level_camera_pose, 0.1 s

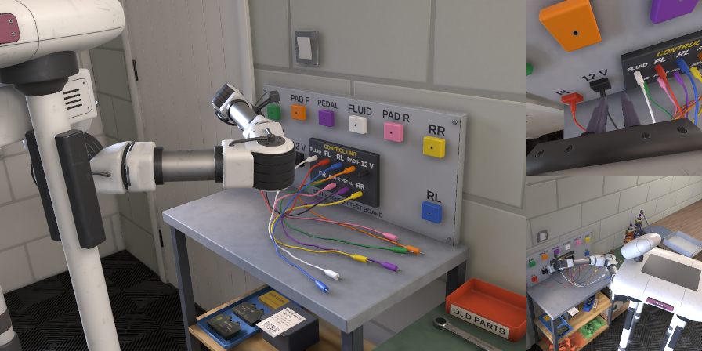R 26 422 1362, 58 71 40, 56 0 -83, 24. Camera 572, -2 34 94, 100 7 0
R507606590558571540556500417024

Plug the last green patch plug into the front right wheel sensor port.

R512604578563571531544500410024
